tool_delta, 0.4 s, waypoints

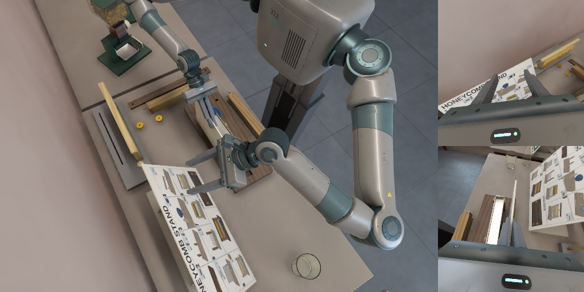R -14 959 546, 35 71 -61, -87 0 -50, 5. L -68 740 250, -76 64 -7, -9 0 100, 73. Base. Camera 1178, 1 91 42, 100 -1 0

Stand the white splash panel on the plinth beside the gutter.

R492500509500499500495 L500500500 B500500500
